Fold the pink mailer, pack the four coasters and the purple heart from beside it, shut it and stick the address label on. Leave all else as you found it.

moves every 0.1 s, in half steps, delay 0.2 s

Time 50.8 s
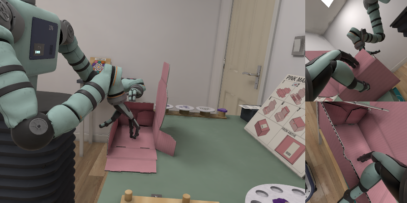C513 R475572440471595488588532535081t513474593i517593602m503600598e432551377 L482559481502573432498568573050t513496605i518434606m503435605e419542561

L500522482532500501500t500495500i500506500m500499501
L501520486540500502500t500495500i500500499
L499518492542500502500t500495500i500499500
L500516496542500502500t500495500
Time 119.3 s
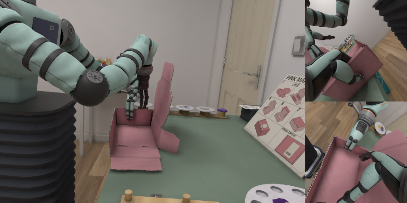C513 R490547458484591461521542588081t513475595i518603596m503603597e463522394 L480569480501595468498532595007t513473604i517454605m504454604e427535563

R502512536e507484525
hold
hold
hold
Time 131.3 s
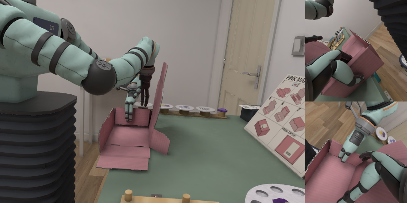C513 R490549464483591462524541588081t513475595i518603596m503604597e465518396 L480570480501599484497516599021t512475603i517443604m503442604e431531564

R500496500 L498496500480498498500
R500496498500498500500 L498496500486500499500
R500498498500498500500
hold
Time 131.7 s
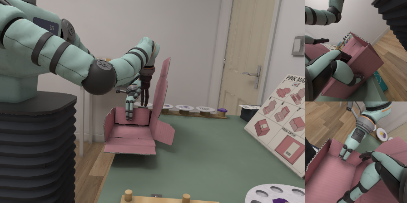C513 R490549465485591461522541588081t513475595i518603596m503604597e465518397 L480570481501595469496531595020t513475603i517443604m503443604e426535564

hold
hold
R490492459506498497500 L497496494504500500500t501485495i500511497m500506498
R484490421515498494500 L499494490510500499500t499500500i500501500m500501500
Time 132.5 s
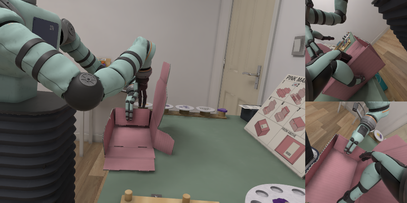C513 R488552447494598484523517596081t513475595i518603596m503604597e455531377 L480569478501597477495523597026t513479604i517440605m503440605e430533563

R492574465523500490500 Lt500508500i500493500m500493500
R496580482510500495500e432552503 L498496498502500500500t500509500i500492500m500492500
R497550494504500498500 Lt500508500i501492500m501492500
R498514498 Lt500503501i501495500
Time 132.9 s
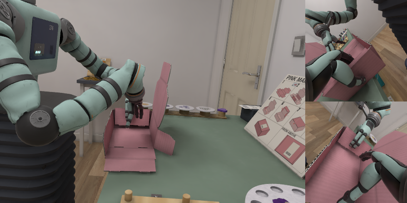C513 R487567442499600499523501597081t513475595i518603596m503604597e435547371 L480569478501598482495518598038t513484604i517434605m503434605e432531563

Li500499500m500499500
Li500502500m500501500
R498500500 Lt500499500m500502500
R502516498500498500500 Lm500502500
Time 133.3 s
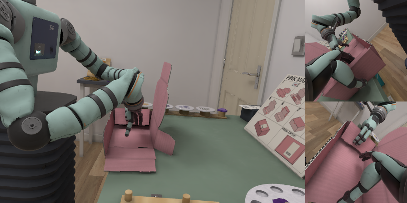C513 R487569441500600500523500597081t513475595i518603596m503604597e434548371 L480569478501598482495518598045t513488605i518430605m504430605e432531563

R504534498 Lm500502500
R502534498500498500500 L494498497498500500500
R500528498 L489496493496498500500m500502500
R498520498 L487494491494498499500
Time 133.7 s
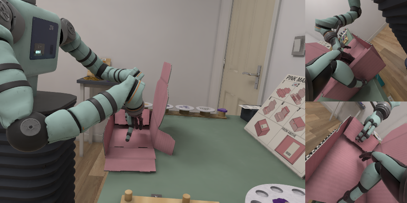C513 R488576441500600500521500598081t513475595i518603596m503604597e432549372 L479569477501598481495519598043t513487605i518432605m504432605e432532563

R498512500 L489494491494498499500
R498510500 L493496493i500502500
R498512500m501498502 Lt501492499i500504500m500502500
Rm501498502 Lt502483497i500510499m500505499
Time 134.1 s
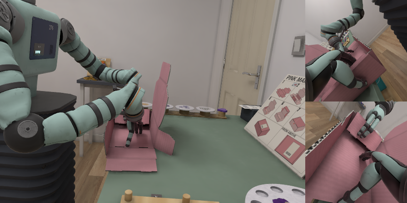C513 R488578441500600501521499598081t513475595i518603596m503605595e430550373 L477568476502597478494522597045t512489605i518432605m504433605e430533563

Ri499500499 Lt503473494i500515497m500508498
R498510498t500501500m501497502 Li500512498m500506499
Lt502481497i500506499
Rm501498503 Lt501488498i500501500m500499500
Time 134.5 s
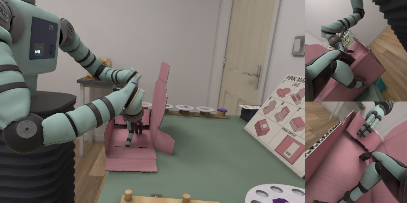C513 R488578441501600501522499598081t513474594i518603595m503604595e430550373 L477569476502597478494522597032t512485604i518441604m504440604e430533563

Rt500505503i500497502m501499501 L499496494t501487498i499502500
Rt501512507i500492504m500497502 L502498498502498500500t502475493i499509498m500503499
Rt501520509i500487505m500493502 L504500502506496501500t504464487i499517495m500508498
Rt501521509i500488505 L502500500510498501500i500518495
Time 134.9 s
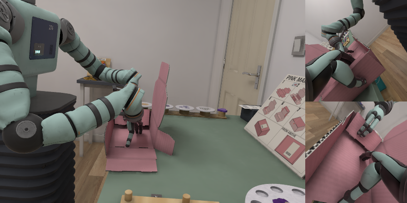C513 R488578441501600501522499598081t512475595i517601596m503605595e430550373 L477569476502598478493522597032t512484604i518440604m504439604e430533563

Rt501519508 L502500498514500501500t504465486i499520494m500510498
Rt501515506i500491503m501496502 L502500496518500502500
Rt501513505i500492503 L502502498522500502500m500510498
Rt501510505i500493503 L502502500518500500500
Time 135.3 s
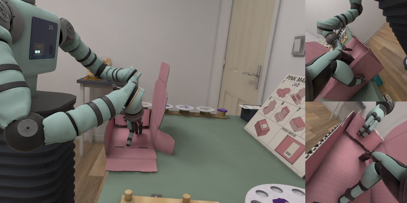C513 R488578441500600500522500598081t512481598i517599597m503602596e431550373 L477569477501599488492512599025t512480604i517443604m504442604e434530563

Rt501507503i501496502m500497502 L502504504514500501500
Rt501504502i501498501m500498502 L503504506512498501500
Rt501502501i501500501m500499502 L503504506510498501500
Rt501500500i501501500 L503504508504500502500
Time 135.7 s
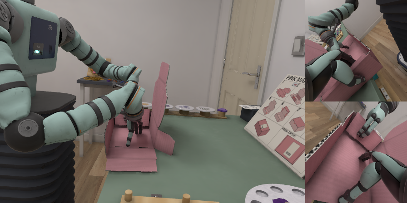C513 R488578441500600500522500598081t512481598i517598597m503602596e431550373 L477569477501600498492502600024t512479604i516444604m503442604e437528562

Rt500499499i501502499m500500501 L503504510496500500500e486508503
Rt500498499 L501504512492500499500e479512508
Rt500498499i500502499 L501504514490498499500t503468486m500510497e479510510
Ri500502499 L501502512488498501500t502470487i501520493m501512496e479508510
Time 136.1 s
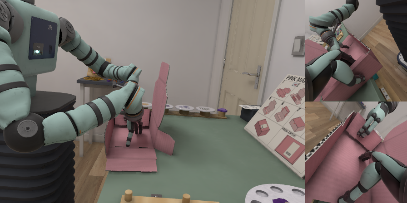C513 R488578441501600500521500598081t512479597i518600597m503602596e431550373 L477569478501600493493507599023t512477604i516442605m503441605e435529563

Rt500498499m500501501 L501502512488500499500
L501502512486500497500t503473488i500522492m501513495
Rt500498499i500501500 L501500512482498498500
L499498510480500498500
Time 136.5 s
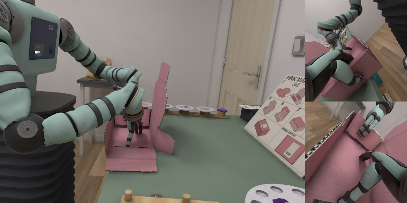C513 R488578441501600501521499598081t513478596i518602596m503604596e431550373 L478569479502598481492519598022t512475604i519440605m504440605e430532564

L499498508480500498500
L501498506486500499500
hold
hold
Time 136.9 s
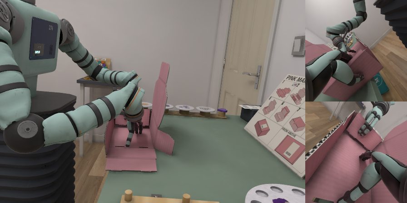C513 R488578441501600501521499598081t513476596i518603596m503605595e431550373 L478569480503595468492532594021t512474603i518440605m504440605e424534565

R497510494498502502500 L502498500500502500500t502475489i499523491m500514494
R497508490498504502500 L504498496500504500500
R495508486498506500500 L505498491500506500500
R494508483498508500500 L507498487500508500500
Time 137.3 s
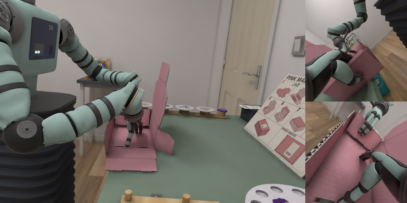C513 R488578441500600501523499597081t512476596i518603596m503606595e430550372 L478569480502595468494532595021t512474603i519441605m504441605e425534565

R494508479498508502500 L506498483500510500500
R494508479498508502500 L506498483498510500500
R494508481498508500500e481508496 L506498485498508498500
R494508483498508500500 L505498487500506498500
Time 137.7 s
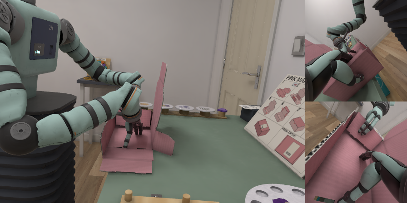C513 R487578438500600500528500596081t512476596i518603596m503607595e428551370 L479569477500595468500532595021t512475603i519442605m504441604e429535562

R495508486 L503498490500504500500
R495508490500502502500
L500498496498502500500
hold
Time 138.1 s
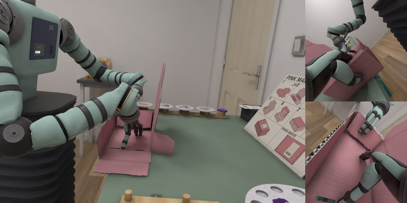C513 R486578436500600500532499595081t512476596i518603595m503607595e425552369 L480569475499595469503531595021t512475603i519442605m504441604e432535560

hold
Rt501504502i500496503m501494503 L499498494504500500500t501480492i498516495m500510496
Rt501513506i500490505m501491504 L499498492508500499500t500493498i499506499m500503499
Rt502524509i500483507m501487505 L499496490508500499500t500501500i500499500m500499500
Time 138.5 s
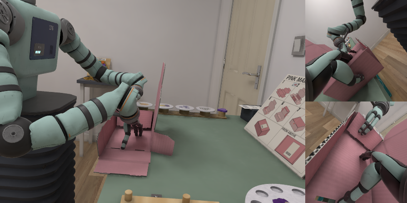C513 R486578436500600500532500595081t512476596i518603596m503607595e425552369 L480569475499595470503530595021t512475603i519442605m504442604e432534560

R497500494t502531509i500478507m501485505 L501496488508500499500i501498500m500498500
R497466492t502531508i500479506m500486504 L501498488508500499500t500499500i501497500m500497500
R495430492498502502500 L499498490508500499500t500499499i500497500m500497500
R487410493498510504500t500481494i500512497m500504501e534470478 Lt500504500i500494500m500494500
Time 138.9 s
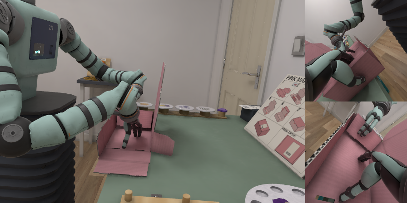C513 R486575435500600500532500595078t513499604i517585603m504594600e427551368 L481568473500597476503524597028t512480604i519439605m504439604e435533559

R483426496498514504500t499472492i500520494m500509499e525476485 Lt500510500i499491500m500491500
R488464499 Lt500511501i498491500m499491501
Lt500506500i498495500m499495500
R498498498500500502500t500496498 Li499500500m499499500
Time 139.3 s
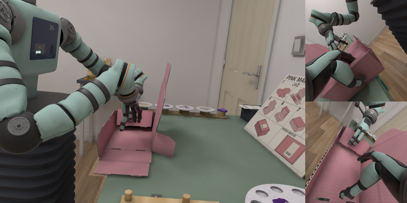C513 R484561434498600499539502592081t513482599i517598599m503599599e432546364 L481568473500597478503522597044t512487604i519430605m504430605e436532559

Lt500499500m500502500
hold
Li500502500
R496496500500502500500 Li500502500m500500501
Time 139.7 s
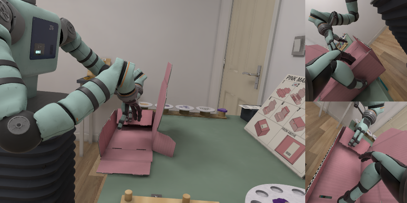C513 R484561434497600499539502592081t513479597i517600598m503600599e432546364 L481568473500597478503522597047t512489604i518430605m504430605e436532559

R482478502497518506500 L500498500t501494500i500505500m500502500
R464458502494540515500 L502498502t501493500
R458460502492550519500
R458476504492550519500e522482496 Lt500492499i500505500m500503500
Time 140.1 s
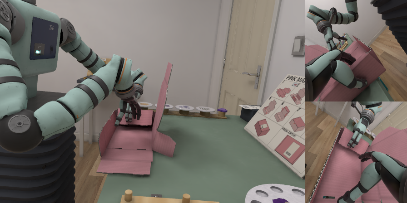C513 R478556434490599497556508582081t513479597i517600598m503601599e434544362 L481568473500597478503522597042t513486604i518432605m504431605e436532559

R460486506490550519500e524482499 Lt500492499i500506500m500504500
R465492508490550519500e530476501 Lt500492499i500507500
R471506507486548516500e533476505 Lt500494499i500505499
R477524506481546514500e533478513 Lt500496500i500503500
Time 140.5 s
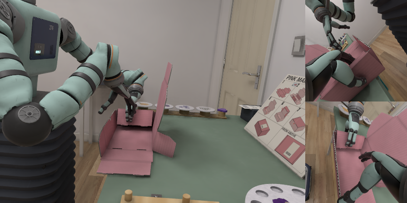C513 R471553435476597496578521558081t513479597i517600598m503601599e439539361 L481568473500597478503522597037t513483604i518434605m504434605e436532559

R488552505481536510500e512500519 Lt500497500m500501500
R498578504482522504500e484528524 Lt500498500i500501500
R506564503490512501500 Lt499499500
R514532501 Lm499500500
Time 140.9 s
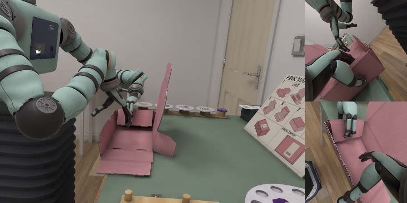C513 R468565436468594490589534532081t513479597i517600598m503601599e441539365 L481569473500597478503522597037t513484605i518435606m504434605e436532559

R520512498 Li500501500
R520504498 Lt500499500
R516496498 Lm501500500
R514494499
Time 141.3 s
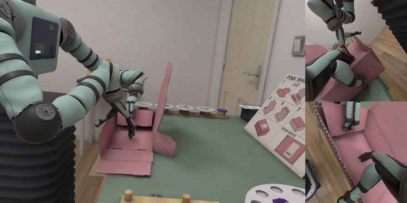C513 R472570436467594489589534529081t513479597i517600598m503601599e440541367 L481568473500597478503522597038t512485605i518434605m503434605e436532559

R504500500 Lt500499500
R492510501
R484516500
R484520500 Li500501500
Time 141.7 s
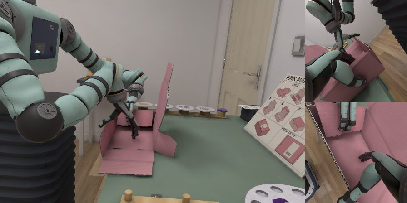C513 R473571436468594489589534529081t513478597i517600598m503601599e440541367 L481568473500597478503522597039t513485605i518434606m504433605e436532559

R488518499
Rt500500501
Rm502496503
hold
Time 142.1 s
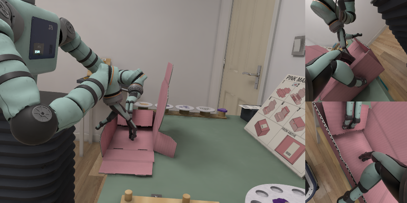C513 R472572436470595490590532529081t513478597i517600598m502604597e438542367 L481568473500597478503522597039t512485605i518434606m504433605e436532559

Rm502495503
Rt500502500
Rm502494504
L502498500
Rt499503501m503493504
Rt499503502m503493504
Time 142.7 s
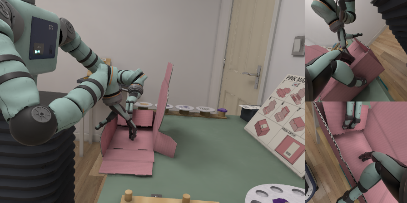C513 R472572436470595490590531529081t514477596i517600598m502603597e438542366 L481568473500597478503522597039t512485605i518434606m504433605e436532559

Rt500503502
Rm503492504
R492496499t499500500i500503498m503495502
R486454501t498499500
R495416509499490506500t498499499m501501499e551460507
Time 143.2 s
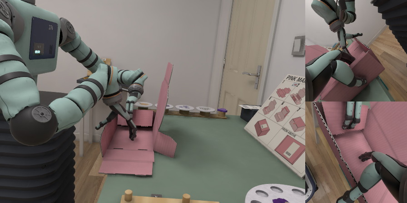C513 R471571436470595490590532529081t514478597i517601597m504599600e439542366 L481569473500597478503522597039t513485605i518434606m504433605e436532559

R514414519499470506500t500498498m499505497e560452520
R531430527499452506500m498505497e555458530
R541448530499442506500e542470540
R545460529499438506500m499502499e533480547
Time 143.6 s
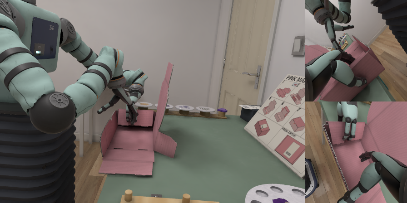C513 R476554441470593480578536551081t513475595i517603596m504602597e450533370 L481568473500597478503522597039t512485605i518434606m504433605e436532559

R545468529499438506500e530484551
R544472534501440506500e528484557
R545474544500440504500e527480568
R540484556500448502500
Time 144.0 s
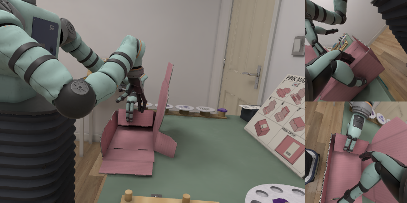C513 R485548447476592468549540578081t513475595i517603596m504604597e457529382 L481568473500597478503522597039t512485605i518434606m504433605e436532559

R526506572500468502500e518478573
R513518567500486500500e514478553
R506512534e506490523
hold
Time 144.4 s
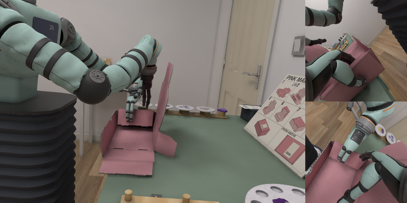C513 R492549461483591462525542588081t513475595i517603596m504604597e462523397 L481568473500597478503522597039t512485605i518434606m504433605e436532559

hold
hold
hold
R504500500500486496500e504492502
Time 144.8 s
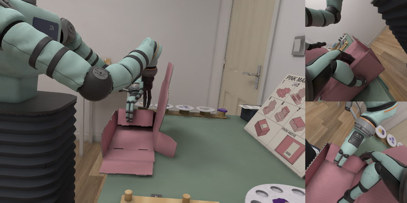C513 R492549462483591462525541588081t513475595i517603596m504604597e462523397 L481568473500597478503522597039t512485605i518434606m504433605e436532559

R508504501499472494500e508484499
R508506499500474496500e508486499
R506506497500482498500e506492499
R502506498500490498500
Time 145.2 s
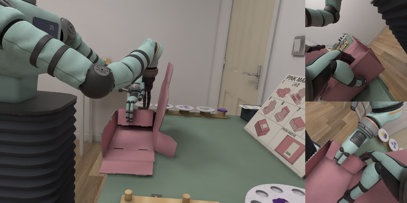C513 R495551462493591460511541591081t513475595i517603596m504604597e463520397 L481569473500597478503522597039t512485605i518434606m504433605e436532559

R498508496e501498494
R497510494e499500492
R497512492e495506494
R497514490m500498501
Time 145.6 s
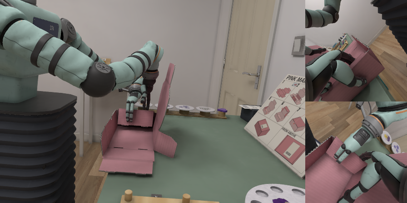C513 R495552462495591460509540591081t513475595i517603596m503605596e464520396 L481568473500597478503522597039t512485605i518434606m504433605e436532559

R499514490m500497502
R499512492i501499500m500496502
Rm500495503
R499508492i501498501
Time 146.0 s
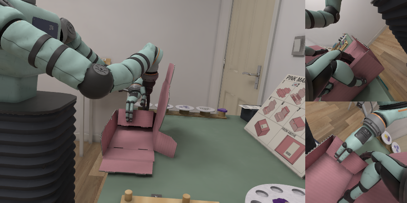C513 R495554461495592462509539592081t513475595i518605595m504606594e463521395 L481568473500597478503522597038t513484605i518434606m504433605e436532559

Ri500497501m500495504
R499506492i500497502m500494504
R498494496m499493505
R496484498494502501500
R496480498 Lt500504500i500500499m499500500
